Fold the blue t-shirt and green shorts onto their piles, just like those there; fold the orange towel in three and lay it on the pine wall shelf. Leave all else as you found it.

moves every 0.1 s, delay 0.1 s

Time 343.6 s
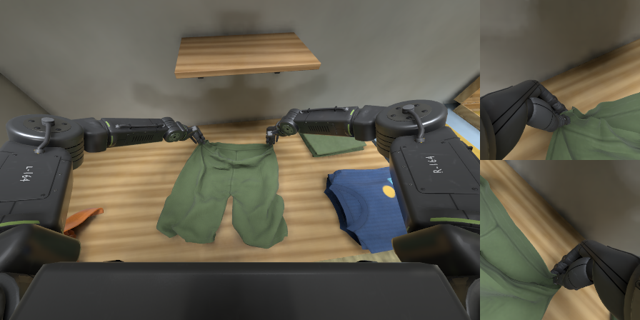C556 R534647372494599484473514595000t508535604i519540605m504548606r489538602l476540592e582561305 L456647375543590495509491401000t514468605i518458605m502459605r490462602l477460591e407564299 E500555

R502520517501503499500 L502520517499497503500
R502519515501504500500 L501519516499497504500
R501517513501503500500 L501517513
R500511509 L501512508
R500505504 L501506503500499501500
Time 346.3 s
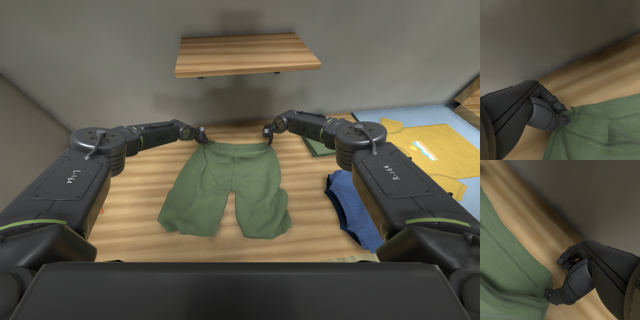C556 R534654385495599488472510595046t513510604i517569605m503569605r490569602l477571592e569574306 L456657384539592495513489401000t514468605i518458606m502459605r490462602l477460591e420575303 E500555

R504483500508484501500
R503486499508482502500
R504490497506480502500
R505492497505479503500
R505493496505478503500
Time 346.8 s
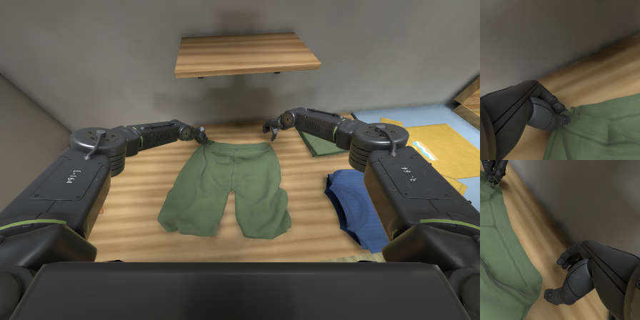C556 R535648386495600498450499586046t513510604i517569605m503569605r490569602l477571592e576574304 L456657384539592495513489401000t514468605i518458606m502459605r490462602l477460591e420575303 E500555

R505494496505478503500
R505494495505478503500
R504495494505478503500
R504495494505478503500
R504497493504479503500
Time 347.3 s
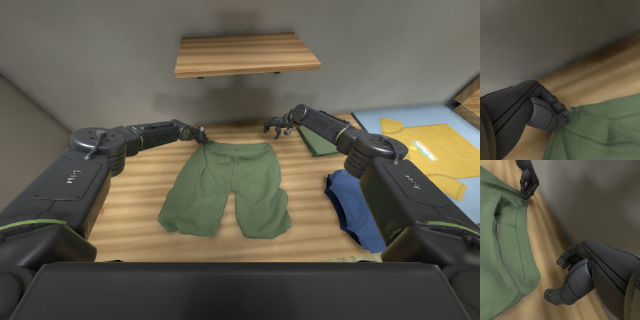C556 R537645385491600502426491566046t513510604i517569605m503569605r490569602l477571592e577580302 L456657384539592495513489401000t514468605i518458606m502459605r490462602l477460591e420575303 E500555

R504497493504480503500
R503498492504481503500
R503497492504482502500
R503497491503484502500
R502497489503487501500
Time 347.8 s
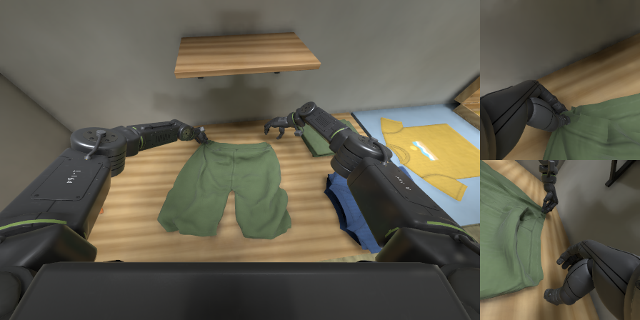C556 R538645383485599505410485541046t513510604i517569605m503569605r490569602l477571592e569581304 L456657384539592495513489401000t514468605i518458606m502459605r490462602l477460591e420575303 E500555

R501498490502491501500e484497504
Re493498502
hold
hold
hold
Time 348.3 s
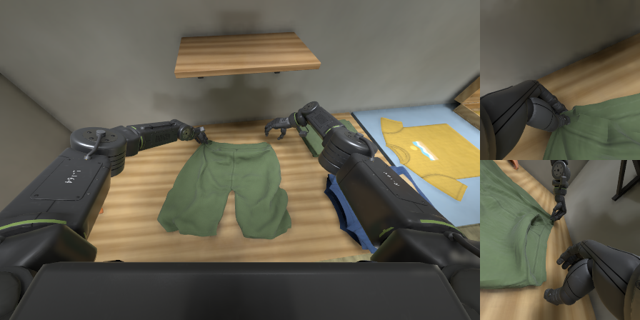C556 R539644381483598505406482529046t513510604i517569605m503569605r490569602l477571592e563580306 L456657384539592495513490401000t514468605i518458606m502459605r490462602l477460591e420575303 E500555

hold
hold
R499499495501499499500t500506500i500495500m500495500r500495500l500495500
R498499495502497497500
R498500494503495496500i500495500m500495500r500495500
R497500492504495496500i500499500m500499500l500497500
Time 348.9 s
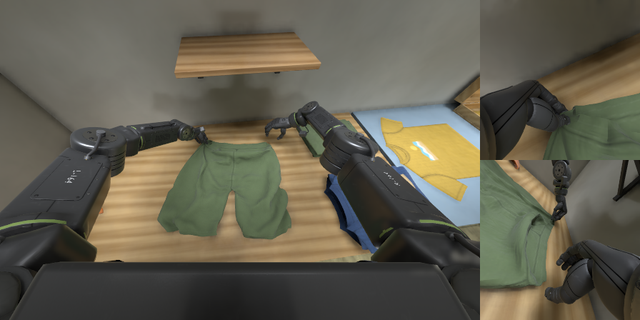C556 R539645381484599506406483528039t513514604i517565605m503565605r490565602l477567592e565580305 L456657384539592495513489401000t514468605i518458606m502459605r490462602l477460591e420575303 E500555

R497501491504494496500t501510499i500495500m500498500
R497502491504493495500t500500501i500499500m500499500
R497503492505493495500t500509498i500495499m500496499
R496505492505493495500t499496500i500501500m500499500
R496507492505492495500t500497500
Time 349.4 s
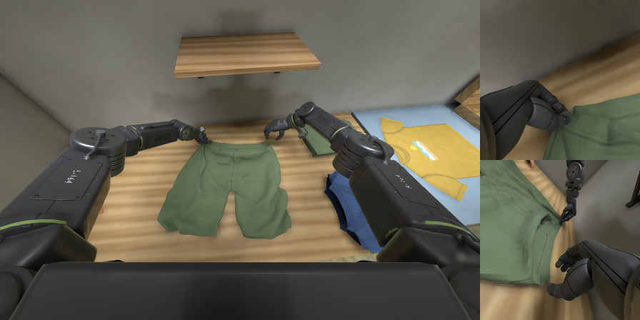C556 R538646379490599511402489519029t513519604i517561605m503562605r490563602l476564592e572581303 L456657384539592495513489401000t514468605i518458606m502459605r490462602l477460591e420575303 E500555

R497508493505492494500
R498509494505492494500
R498510495505492494500
R499511496505493495500
R499512496504494495500
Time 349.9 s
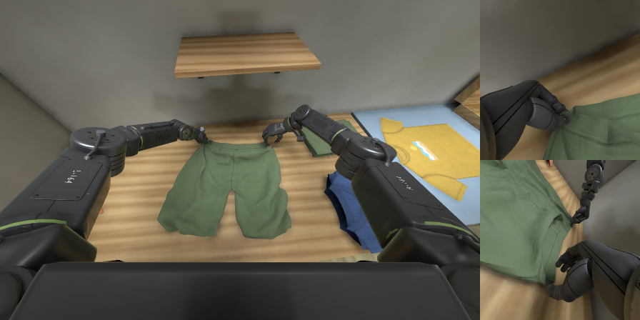C556 R537650378497598517400496507032t513517604i517562605m503562605r490563602l476564592e573582303 L456657384539592495513489401000t514468605i518458606m502459605r490462602l477460591e420575303 E500555

R499514497503496497500
R500517498
R500519498
R499518496e455506504
R499512495e463503503
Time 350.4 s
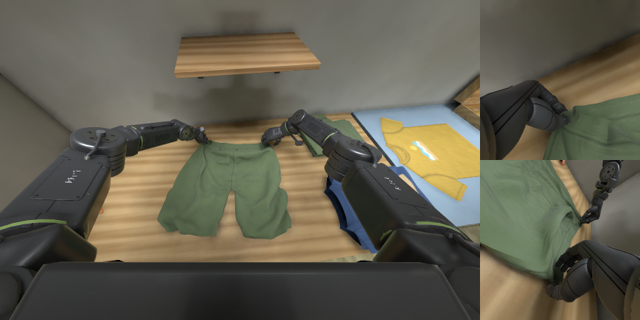C556 R537656378500598521400499501032t513517604i517562605m503562605r490563602l476564592e566584303 L456657384539592495513490401000t514468605i518458606m502459605r490462602l477460591e420575303 E500555

R499506494
hold
hold
hold
hold
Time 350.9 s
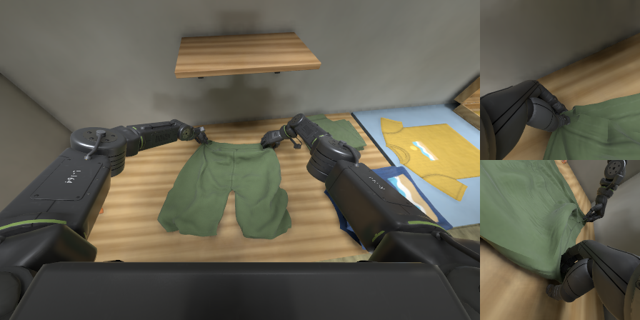C556 R537660377500598521400499501032t513517604i517562605m503562605r490563602l476564592e557585304 L456657384539592495513490401000t514468605i518458606m502459605r490462602l477460591e420575303 E500555

hold
Ri501500501
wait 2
Rt500503500i500496500m500496500r500496500l500496500
Rt500504500i500494500m500495500r500495500l500495500
Rt500504500i500494500m500495500l500495500
Rt500503500i500493499m500495500r500495500l501495500
Rt500503500i500493499m500495500r500496500l501495500
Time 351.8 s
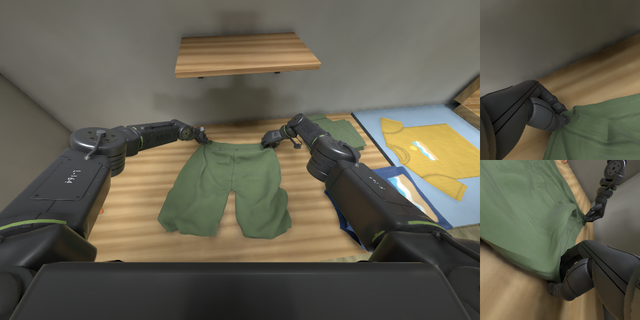C556 R537660377500598521400499501025t513520604i517558606m503557605r490559602l476560592e557585304 L456657384539592495513490401000t514468605i518458606m502459605r490462602l477460591e420575303 E500555

Rt500503500i500493499m500495500r500495500l500495500
Rt500503500m500495500r500495500l500495500
Rt500504500i500494500m500495500r500496500l500495500
Ri500495500m500495500r500495500l500494500
Rt499504500i500494500m500495500r500495500l500494500
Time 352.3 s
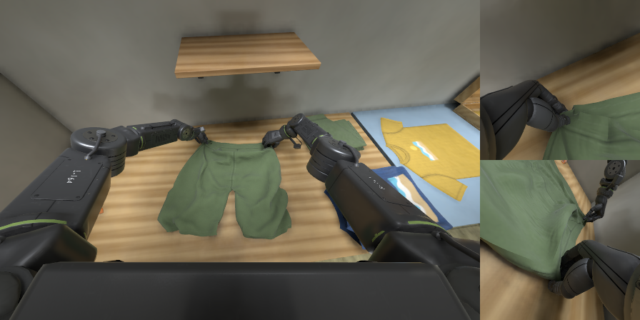C556 R537660377500598521400499501015t513524604i517553606m503550605r490552602l477552592e557585304 L456657384539592495513489401000t514468605i518458606m502459605r490462602l477460591e420575303 E500555

R501499497t499504500i500492499m500494500r500495500l500494500
Rt500504500i500497499m500494500r500495500l500494500
Rt500505500m500494500r500495500l500494500
Rt500505500m500494499r500495500l500495500
Rt500505500r500495500
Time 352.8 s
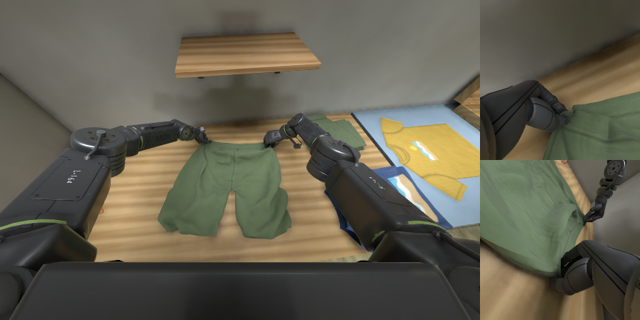C556 R537660377500598521400499501005t513528604i518550606m503543606r490545602l476544592e557585304 L456657384539592495513489401000t514468605i518458605m502459605r490462602l477460591e420576303 E500555

Rt500507500r500495500
Rt500508499
Rt500509499
Rt501512496i500494498m502494497
Rt502522491i500488496m502492496
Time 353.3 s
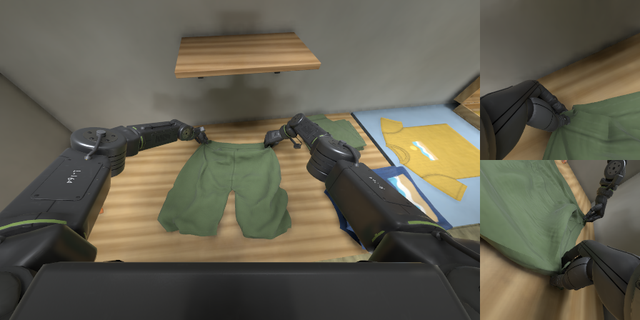C556 R537660377500598521400499501002t513531606i518551606m502542607r490538602l476540592e557585304 L456657384539592495513490401000t514468605i518458605m502459605r490462602l477460591e420575303 E500555

Rt503530485i499483494m502489494
Rt502529485i499483494
hold
hold
Rt501526486m502489494
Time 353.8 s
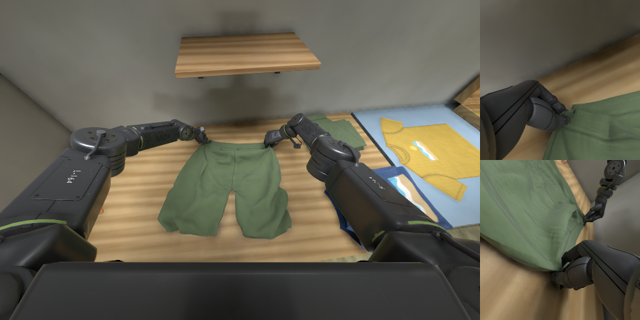C556 R537660378500598521400499501000t516536605i520548606m502541607r490538602l476540592e557585304 L456657384539592495513490401000t514468605i518458605m502460605r490462602l477460591e420575303 E500555

Ri497485493
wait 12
R502495498500502501500e518501498 L501493497
R502489498500503502500 L500487495501500500500
R503484497500505504500 L500482493502500499500
R503480495500506506500 L500479492
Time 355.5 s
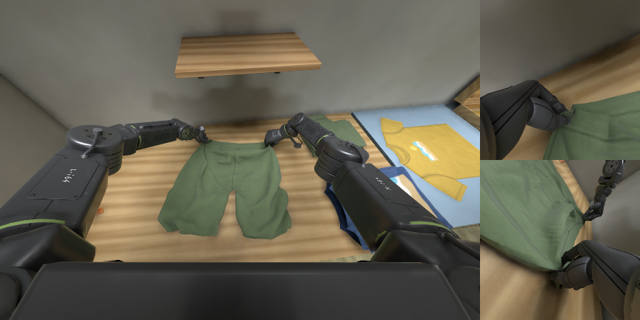C556 R537658378499598521400498503000t516537604i519549606m502541607r490538602l476540592e562585303 L457655384539592496513490401000t514468605i518458605m502460605r490462602l477460591e419574303 E500555

R503478494500507507500 L500477490503500499500
R502476494500508507500 L499476489503500499500
R502475493499508507500 L499475488503500498500
R502474493499509508500 L499474487503500498500
R502473492499509508500 L499474486
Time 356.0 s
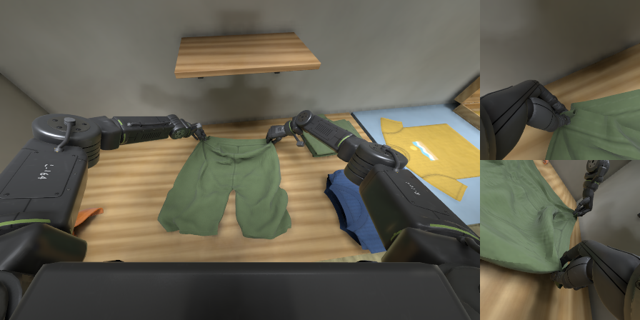C556 R537650376492598520401490513000t516537604i519549606m502541607r490538602l476540592e579584299 L456646381540591500513494401000t514468605i518458605m503460605r490462602l477460591e412566302 E500555

R502472492499509508500 L499474484502500499500
R502472490499508506500 L499474483502500499500
R502472488499507505500 L499474483502500499500
R502472485498506505500 L498475482502500499500
R502472483498506505500 L498476482
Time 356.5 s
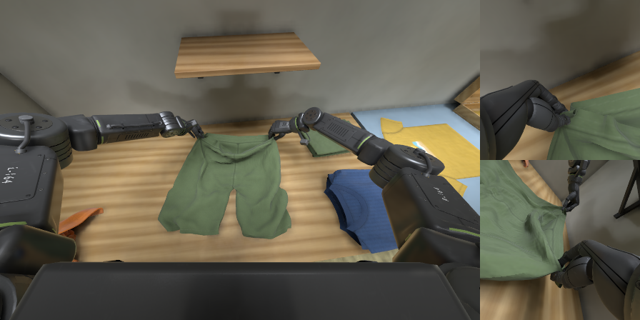C556 R537640373486597520405482524000t516537604i519549606m502541607r490538602l476540592e591581294 L456637376542591502513496401000t514468605i518458605m503460605r490462602l477460591e402561297 E500555

R501473481498506505500e524484488 L497478481502500499500
R501474480498506504500 L498479481
R501476479498505504500 L497480482
R501478479498505503500 L498482483501501499500
R501479481498504503500 L498484484
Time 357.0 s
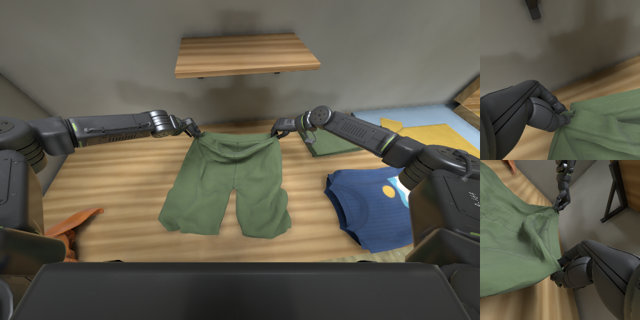C556 R537629365482596519409476533000t516537604i519549606m502542607r490538602l476540592e602574289 L455627368543590505514499401000t514468605i518458605m503460605r490462602l477460591e395557291 E500555

R501482483498504503500 L498486486
R501488488 L498490490501500500500
R501493493
hold
hold
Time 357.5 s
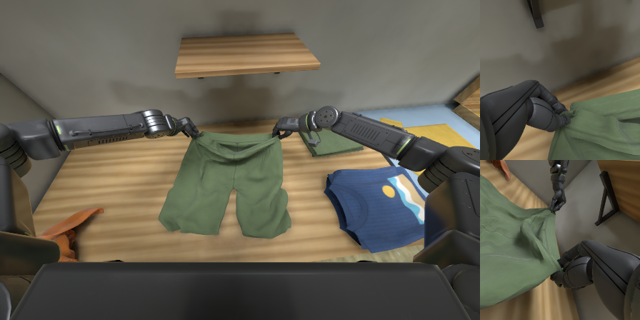C556 R537624360479596518411474537000t516537604i519549606m502542607r490538602l476540592e607571285 L455623364544590506513500401000t514468605i518458605m503460605r490462602l477460591e391556287 E500555

hold
hold
R501502503501499500500 L499503503
R502506508 L499507507499501501500
R502511512502497499500 L499512511499502501500
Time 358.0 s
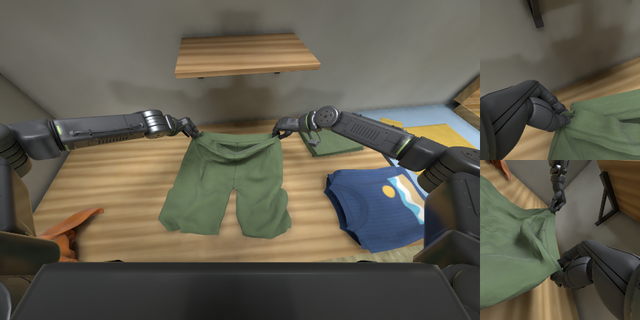C556 R537624361479596518410474536000t516537604i519549606m502542607r490538602l476540592e607571285 L455624365544590506513500401000t514468605i518458605m503460605r490462602l477460591e391556287 E500555

R502514515502497499500 L498514514499502501500
R502516515502496499500 L498516516499502501500
R501517516503496499500 L498517516499502501500
R502519516503496499500 L498519516498503501500
R502520517503495499500 L498520516498503502500
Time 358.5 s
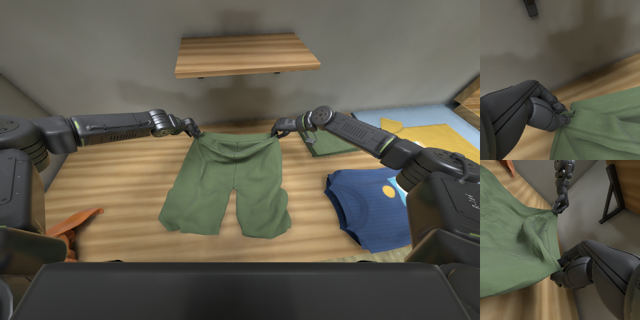C556 R537630366479596519409474531000t516537604i519549606m502542607r490538602l476540592e601576289 L454630370543590503510498401000t514468605i518458606m503461605r490462602l477460591e396558292 E500555

R503522517503495499500 L498521517498503502500
R503523516503495499500 L499522517499503502500
R503525514503497498500 L499523516499503502500
R502524513503499498500 L499523515
R502525511503502497500 L499524513500501502500
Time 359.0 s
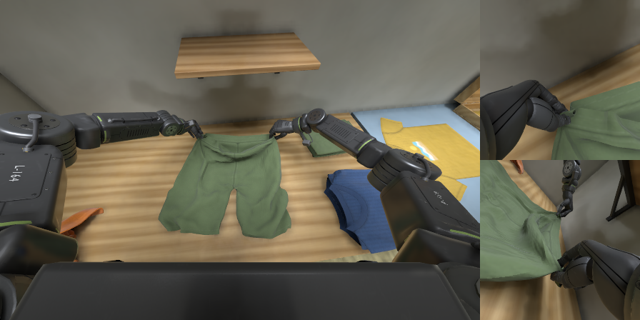C556 R538640374479595521406474523000t516537604i519549606m502542607r490538602l476540592e591583293 L454640378541591497505495400000t514469605i518458606m503461604r490462602l477460591e404561298 E500555

R502525510502504497500 L499524511500501502500
R502524509502506497500 L499524510
R502524508501507497500 L499523509500500502500
R502523507501507497500 L499522508
R502521506501506497500 L500521507
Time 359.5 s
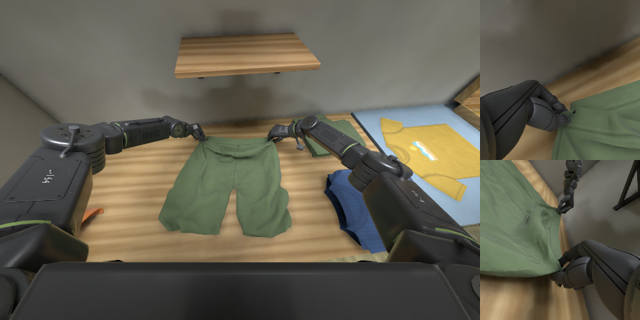C556 R538651379483595525407476528000t516537604i519549606m502542607r490538602l476540592e583588295 L455650383540592496504494400000t515468605i518458606m503461604r490462602l477460591e412570301 E500555

R503520505501506497500 L500519506501500502500
R503517504501505497500 L499516504
R502511502 L499511502
hold
R502501499
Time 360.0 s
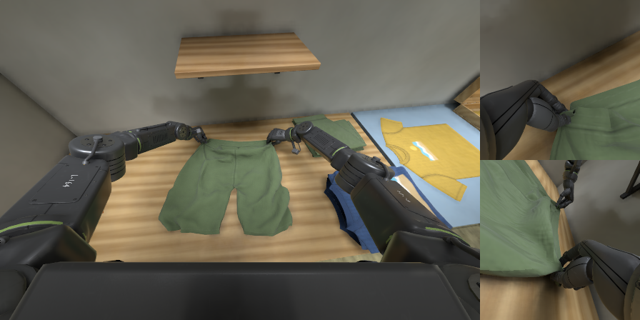C556 R538658381487596526408479534000t516537604i519549606m502542607r490538602l476540592e576591297 L455657385538592497504495400000t515468605i518458606m503461604r490462602l477460591e418579301 E500555

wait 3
R503498499t500521489i498487494m502491494r499503500l500502500
R504498498t498505496i498497498m501504498r499510501l498511501
R505498498t497485500i499510499m501514499r499524502l498521501
R505498497t497477501i499513500m500516499r500519500l501524500
R505498497t497476501i499513500m500515498r501512499l502516499e503497501
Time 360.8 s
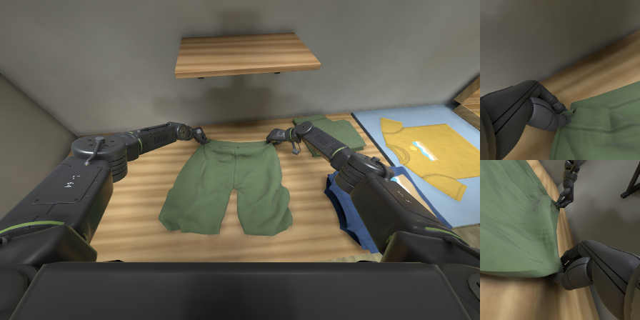C556 R539659381488596526408479534003t515535603i518553605m503549607r488548603l475550593e576591296 L455658385538592497504495400000t515468605i518458606m503461604r490462602l477460591e419579301 E500555

R504498497t499487500i500507500m500510498r501507498l502507498
Rt500496500i500502500m500505499l501502499
R503497497
R503498497i500499500
R503498497
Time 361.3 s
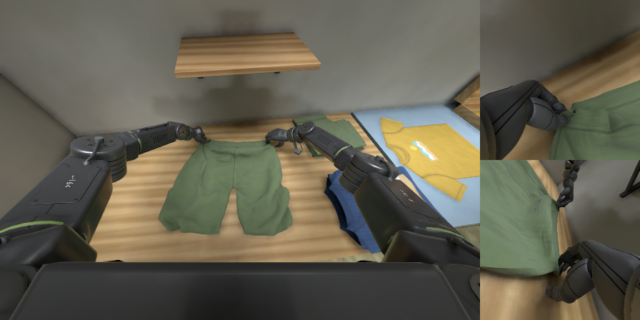C556 R541658381488596527408479534037t512514604i518564605m503564605r489563602l477566592e578590296 L454658386538593497504495400000t515468605i518458606m503461604r490462602l477460591e419579301 E500555

R503498497
R503498497
R503498497
R503497497
R502491500500501500500
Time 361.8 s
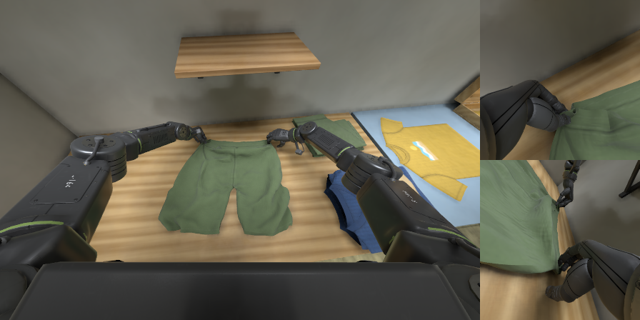C556 R542658380488596527408479534037t513515605i518564605m503564605r489564602l477566592e580590296 L454658386538593497504495400000t515468605i518458606m503461604r490462602l477460591e419579301 E500555

R500485504499502501500
R499479507498504501500
R498477507498504501500
R498476506498505501500
R498477503498506501500
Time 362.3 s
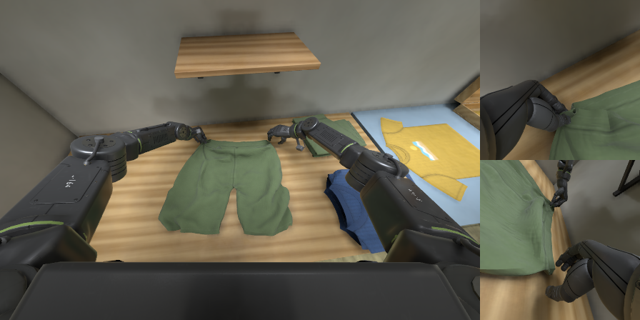C556 R542652382488596525410479537037t513515605i518564605m503564605r489564602l477566592e581587297 L454658386538593497504495400000t515468605i518458606m503461604r490462602l477460591e419579301 E500555

R495478501497508501500
R491480498497509501500
R486481496497510500500e511481502
R480483494497511501500e508479505
R476484493497511501500
